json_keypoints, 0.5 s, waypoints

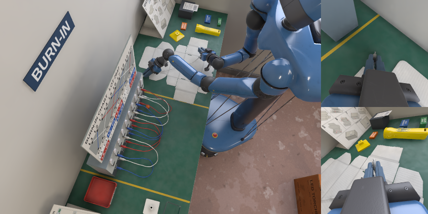R 322 -279 853, 43 -81 -41, -90 -41 -13, 11. L 693 -61 805, 65 28 -71, 39 -92 0, 11. Base. Camera 538 771 2066, 2 -43 -90, -100 -9 2
{"right": {"points": [271.1, -182.4, 902.1, 336.0, -272.8, 854.6, 308.4, -285.3, 850.7]}, "left": {"points": [614.6, -93.6, 890.1, 698.6, -74.6, 805.2, 686.7, -46.5, 805.2]}, "base": [0.0, 0.0, 0.000]}

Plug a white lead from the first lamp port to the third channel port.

{"right": {"points": [325.5, -175.9, 944.5, 399.6, -252.1, 888.0, 383.5, -263.8, 886.1]}, "left": {"points": [523.2, -39.4, 984.7, 606.7, -13.1, 902.0, 598.5, 5.2, 902.0]}, "base": [0.0, -0.1, 0.000]}
